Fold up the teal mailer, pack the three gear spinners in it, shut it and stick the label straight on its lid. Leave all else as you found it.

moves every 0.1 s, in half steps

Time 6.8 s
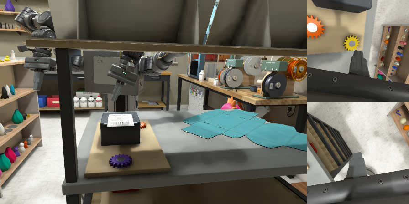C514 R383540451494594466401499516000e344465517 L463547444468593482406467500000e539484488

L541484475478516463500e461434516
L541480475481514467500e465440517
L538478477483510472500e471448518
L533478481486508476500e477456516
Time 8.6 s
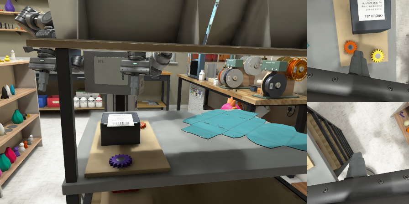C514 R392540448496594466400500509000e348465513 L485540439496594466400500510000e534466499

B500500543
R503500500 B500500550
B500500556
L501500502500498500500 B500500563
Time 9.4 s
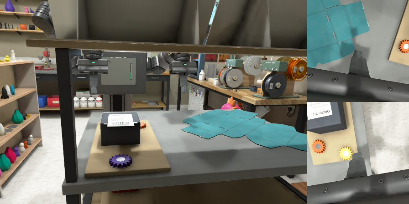C514 R449540441509594467404500473000e383465486 L539540466509594467404500472000e562466537

B500500583
B500500585
B500500586
L500498503 B500500587
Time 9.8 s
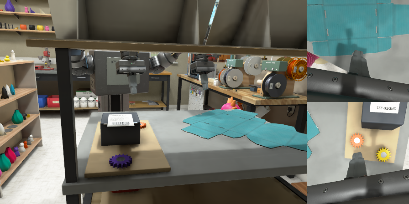C514 R487540448517594470413499450000e412465476 L568540495517594471414500450000e573466569

B500500585
B500500585
B500500582
R498500501 B500500579
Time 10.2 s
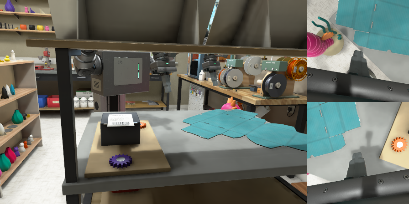C514 R522540464523594475428499431000e442465473 L589540529523594475428500430000e576466603

L499500498 B500500575
B500500570
B500500564
B500500559
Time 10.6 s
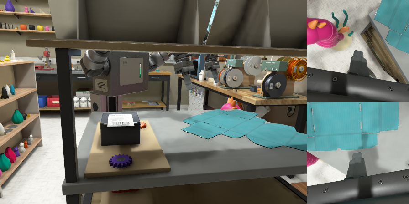C514 R546540483528594480443499418000e467465476 L599540560528594481444500417000e571466631

B500500553
R499500498 B500500546
L499498498 B500500538
R498500497502500499500 B500500530
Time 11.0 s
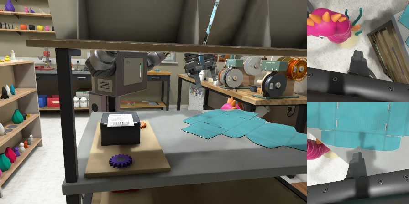C514 R560540498530594484454499411000e484465481 L602540581530594484455500411000e565466649

L499500496 B500500522
B500500514
R498500497 L499500496
L499500498500502500500 B503500492
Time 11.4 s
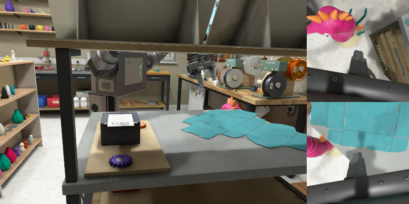C514 R563540501531594485457500410000e488465482 L603540586531594485458500409000e563466654

B509500474
L501500494 B516499456
R502504493 B521499442
R501504492 B524499435
